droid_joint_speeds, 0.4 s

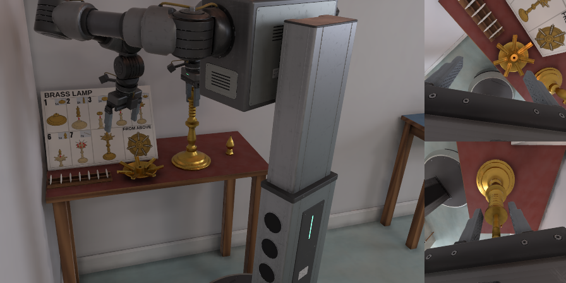R joints 107 3 -128 110 -50 4 -67, 447 -70 959, 0 0 -100, 98 -19 0, 46. L joints 93 33 -115 125 -72 -25 14, 456 235 943, 24 4 -97, 22 -98 1, 110. Torso joints 817. Base. Camera -706 910 1496, 66 -62 -42, -67 -74 4

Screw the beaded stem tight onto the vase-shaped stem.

[0.02, -0.02, -0.04, 0.00, 0.04, 0.01, -2.23, 0.58, -0.01, 0.00, 0.00, 0.00, 0.00, -0.01, 0.00, 0.00, 0.002, 0.000, 0.000, 0.000]
